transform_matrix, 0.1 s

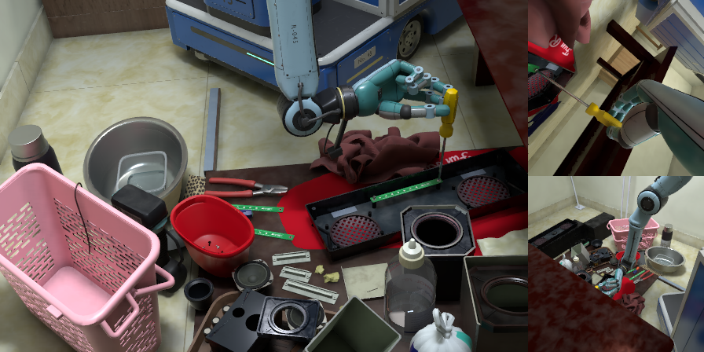R 382 595 223, -30 95 2, -95 -30 -3, 16, tips 17 40 148, 28 74 150, 8 74 150, -12 52 66, -26 49 61. Camera 1322 1165 1002, -50 -58 -65, -70 71 -10
matrix: 0.022 -0.954 -0.298 0.382 0.031 -0.297 0.954 0.595 -0.999 -0.030 0.023 0.223; gripper: 0.016; thumb: 0.017 0.040 0.148; index: 0.028 0.074 0.150; middle: 0.008 0.074 0.150; ring: -0.012 0.052 0.066; little: -0.026 0.049 0.061

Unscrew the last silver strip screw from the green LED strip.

matrix: 0.018 -0.849 -0.527 0.382 0.028 -0.527 0.850 0.594 -0.999 -0.030 0.014 0.220; gripper: 0.002; thumb: 0.024 0.071 0.135; index: 0.025 0.056 0.143; middle: 0.007 0.059 0.143; little: -0.025 0.049 0.062
